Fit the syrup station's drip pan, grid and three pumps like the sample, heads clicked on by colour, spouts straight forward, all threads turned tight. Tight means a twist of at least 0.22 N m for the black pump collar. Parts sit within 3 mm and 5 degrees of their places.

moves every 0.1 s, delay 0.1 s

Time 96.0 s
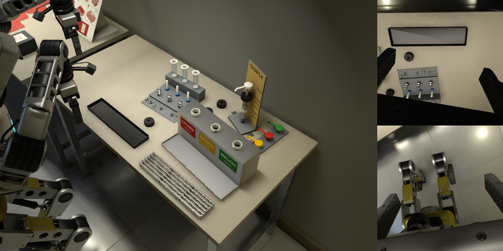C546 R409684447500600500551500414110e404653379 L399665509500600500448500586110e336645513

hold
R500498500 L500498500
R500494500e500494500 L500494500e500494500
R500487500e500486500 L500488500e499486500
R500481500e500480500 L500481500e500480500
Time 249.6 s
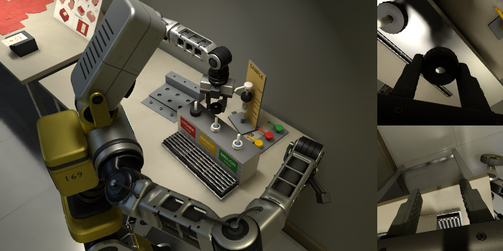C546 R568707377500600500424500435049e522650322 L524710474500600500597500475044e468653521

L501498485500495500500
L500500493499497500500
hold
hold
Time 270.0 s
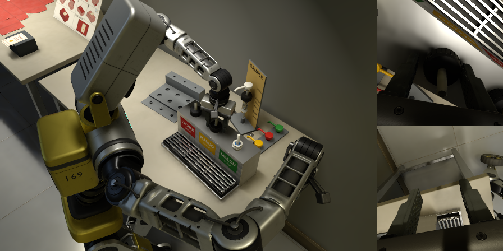C546 R568707377500600500424500435049e522650322 L525726468500600500407500536054e474652515

L500500500500445500500
L500500500500448499500
L500500500500467499500
L500500501500488500500
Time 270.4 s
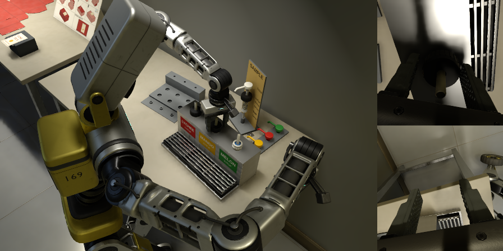C546 R568707377500600500424500435049e522650322 L525726468501600500408500462054e474650514

hold
L500500500500500500500
Le501498498
hold
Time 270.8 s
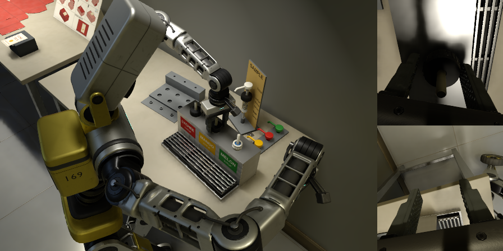C546 R568707377500600500424500435049e522650322 L525726468501600500409500458054e474649514

hold
L500500500500522500486
L500501500500543500500e500506503
L500501500500552500500
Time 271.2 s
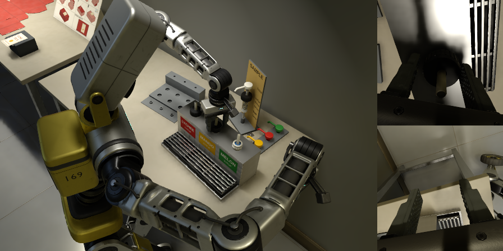C546 R568707377500600500424500435049e522650322 L524726468500600500403500478044e474649514

L502501501500552500500
L503501501500553500500e500506502
L503501501500553500493
L503501501500553499504
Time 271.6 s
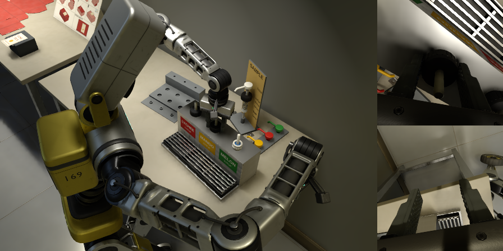C546 R568707377500600500424500435049e522650322 L524726468499600500414500551044e474652516

L504501501500553499500e500506502
L504501501500553500500e501506501
L504501501500553500500e501506501
L505501500499553499500e501506501
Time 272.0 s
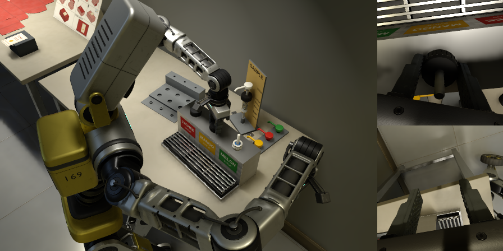C546 R568707377500600500424500435049e522650322 L524726468499600500474500597044e474655517

L505501500499553499500e501504500
L505501499499553499500
L505501499499553499500
L505501498499553499500
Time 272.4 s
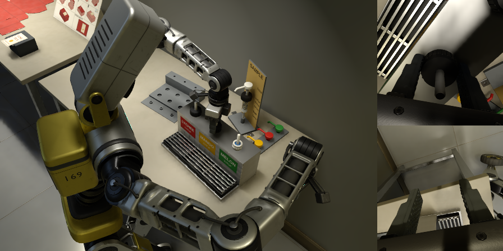C546 R568707377500600500424500435049e522650322 L524726468498600501549500587044e474657517

L504501498499553499500e500504501
L504501498499553499500e500503501
L504501498499553499500e500504501
L503501497499553500500e501505500
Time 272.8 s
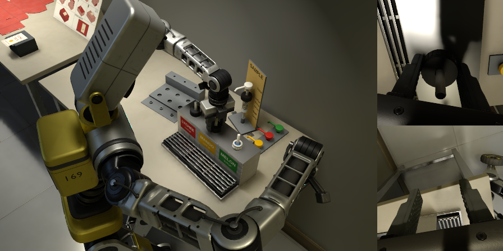C546 R568707377500600500424500435049e522650322 L524726469499600501596500529044e474659518

L503501497499553500500
L503501497499553500500
L502501497499550500500e501504500
L502500497499532500500
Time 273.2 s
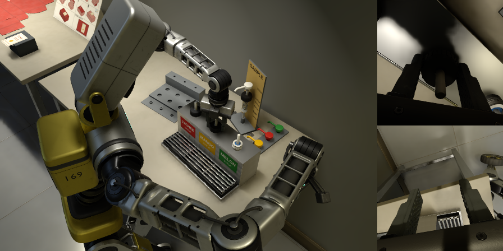C546 R568707377500600500424500435049e522650322 L524726469500600501589501454044e474661518

L502500498499513500500
hold
hold
L501500498500522500500
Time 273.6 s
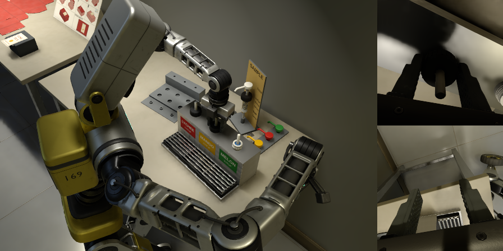C546 R568707377500600500424500435049e522650322 L524726468500600501579500438044e474661518

L501500498500540500500e501501499
L502500499500532500500
L502500499499514500500
hold
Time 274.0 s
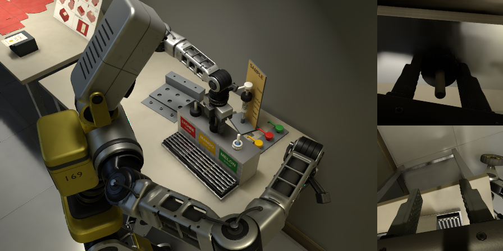C546 R568707377500600500424500435049e522650322 L525726468500600501551501414044e474662518

hold
L501500498500520500500
L501500498500538500500
L501500498500546500500e500501500
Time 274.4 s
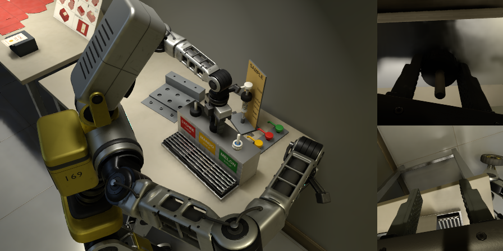C546 R568707377500600500424500435049e522650322 L525726468500600500535500406045e474662518

L501500499500544500500
L501500499500529500500
hold
hold
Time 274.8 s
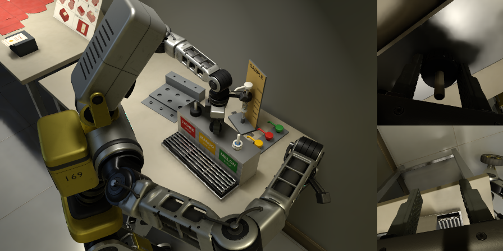C546 R568707377500600500424500435049e522650322 L525726468500600500487500401045e474663518

hold
L499500500500481500510
L499500500500460500500e500495499
L500500500500449500500
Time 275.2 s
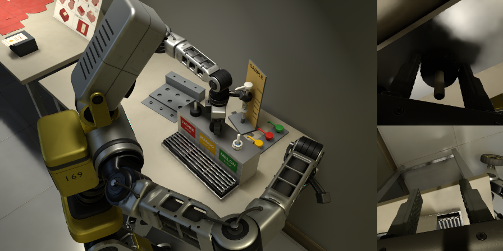C546 R568707377500600500424500435049e522650322 L525726468500600500505500400054e474663518

L500500500501449500500
L500500500500449500500
L500500500500449500500e500495499
L500500500500448500500
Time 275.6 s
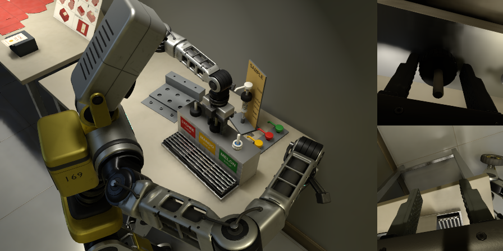C546 R568707377500600500424500435049e522650322 L525726468500600500572500430054e474662518

L500500500500449500500
L500500500500449500500
L500500500500449500500e500494499
L500500500500449500500
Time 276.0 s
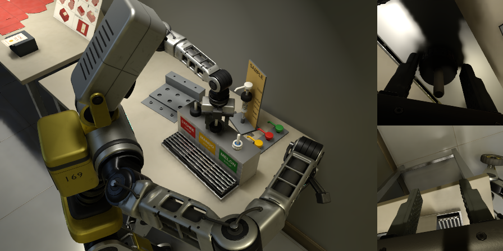C546 R568707377500600500424500435049e522650322 L525726468500600500600500498054e474661518

L500500500500449500500
L500500500500448500500
L500500500500448500500e500496499
L500500500500449500500
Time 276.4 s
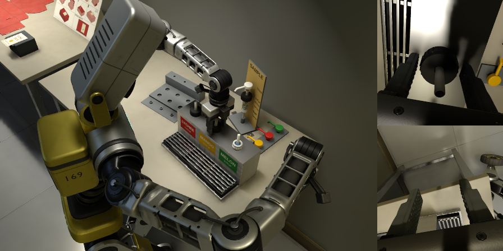C546 R568707377500600500424500435049e522650322 L525726468500600500574500567054e474659518

L500500500500456500485
L500500500500492500500e500497499
L500500500500531500500
L500500500500551500500
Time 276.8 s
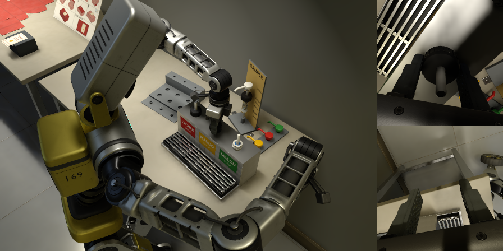C546 R568708377500600500424500435049e522650322 L525726468500600500548500588044e474658517

L500500501500552500500
L500500501500534500493e500500500
L501500501500514500500
L501500501500504500504
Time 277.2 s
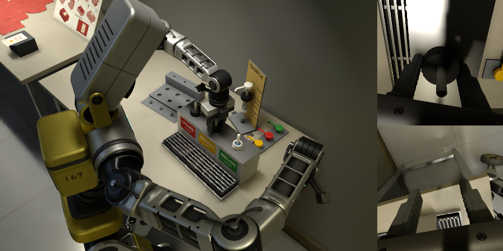C546 R568707377500600500424500435049e522650322 L524726468500600500587500549044e474659517

hold
L501500501500502500500
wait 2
L502500501500523500500
L502500501500542500500
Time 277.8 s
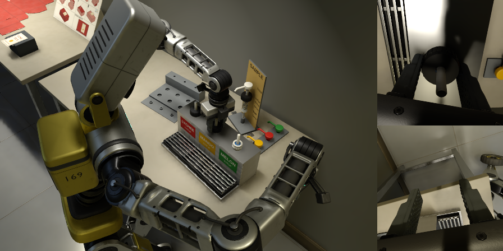C546 R568707377500600500424500435049e522650322 L524726468499600500589500545045e474659517

L502500502500533500500
L502500502500513500500
L502500502500503500504
hold
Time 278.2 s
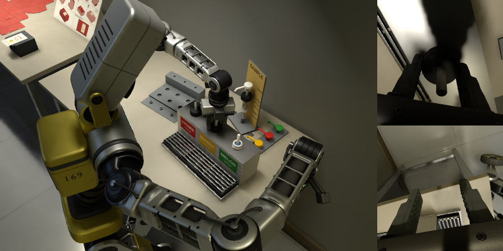C546 R568707377500600500424500435049e522650322 L524726467499600500599501511043e474660518

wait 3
L502500502500523499500
L502500502500542499500e500500500
L503500502500534499504
L503500501500514500500
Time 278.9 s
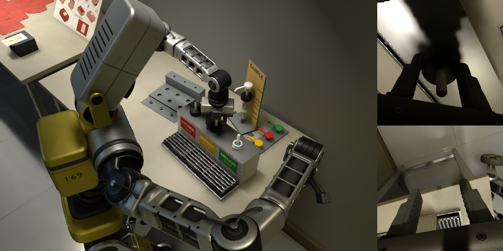C546 R568707377500600500424500435049e522650322 L524726468500600500598500482045e474661518

hold
L503500500500501500500
hold
hold
L503500500500522500500
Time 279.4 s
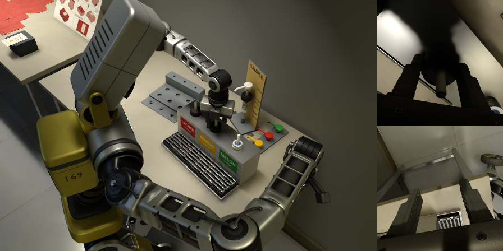C546 R568707377500600500424500435049e522650322 L524726468499600500596501471044e474660518

L503500500500540500500
L503500500500532499504
hold
hold
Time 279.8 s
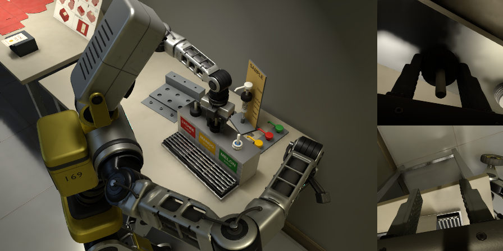C546 R568707377500600500424500435049e522650322 L524726468500600501579501439045e474662518

L502500499500502500504
hold
hold
L502499499500502500510
hold
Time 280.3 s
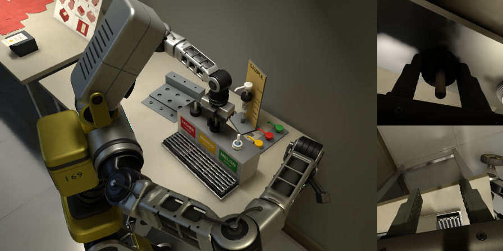C546 R568707377500600500424500435049e522650322 L524726468500600501578501437044e474662518

hold
L500500500
L500495500
L500485500
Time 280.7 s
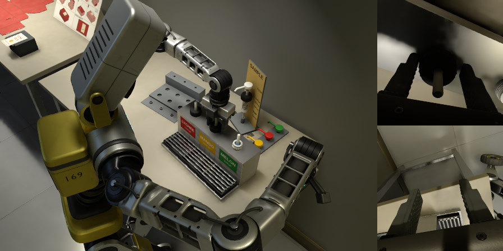C546 R568707377500600500424500435049e522650322 L525726468500600501577501436054e474662518

L499474501500499500510e496485501
L498468503e494482502
L498470506500498500500e493484503
L497478510500496500500
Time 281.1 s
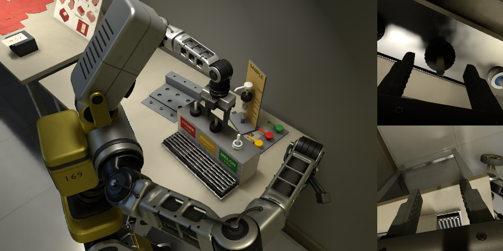C546 R568707377500600500424500435049e522650322 L524715469500600501577501436064e473657518

L494488517500493500500
L491495526500490500500
L490499535500487500500
L490500540500485500500
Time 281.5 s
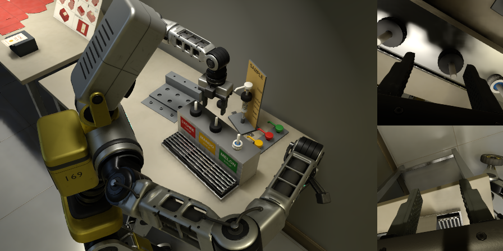C546 R568707377500600500424500435049e522650322 L522710477500600501584500446064e467654522

L491503539500485500500e476502517
L494508536500486500500e480502513
L499515536500486500500
L502524540500485500500
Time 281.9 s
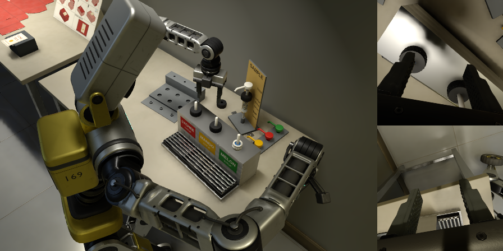C546 R568707377500600500424500435049e522650322 L518712494500600500594500465064e457655530

L503531542500484500500
L506534542500483500500
L509534540500484500500
L512535538501484500500
